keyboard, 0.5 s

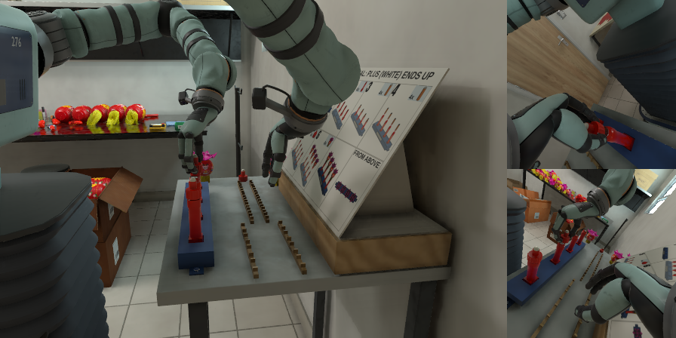R 29 175 570, -23 97 -3, -11 0 99, 30, tips 13 18 105, 18 60 105, 4 61 105. L -118 187 669, 1 100 -1, 28 1 96, 18, tips 13 -21 105, 18 -51 105, 4 -53 105. Base. Camera 1107, 0 28 96, 100 0 0

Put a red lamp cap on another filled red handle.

R> x1 L> a2 f8 w1 j2 x15
